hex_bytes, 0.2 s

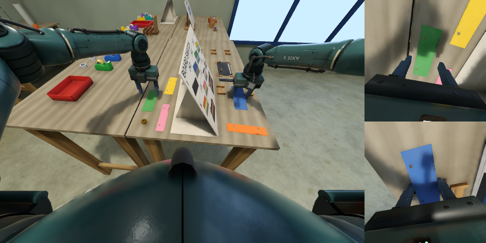R 289 401 483, 3 99 11, -100 2 10, 59. L -159 367 473, 0 100 -1, 100 0 -9, 68. Base. Head 0 52. Camera 419, 0 78 62, 100 0 0

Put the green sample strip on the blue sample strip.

8008008008008008008948018018AD80080081C620800800800800800
